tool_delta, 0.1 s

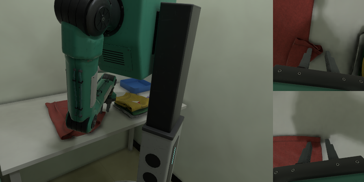R -328 578 1215, -6 100 3, 75 2 66, 36. L -148 574 1029, -11 99 12, 81 2 58, 36. Base. Camera 603, 3 38 92, 100 -9 0

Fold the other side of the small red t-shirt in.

R499500503 L499500503 B500500500
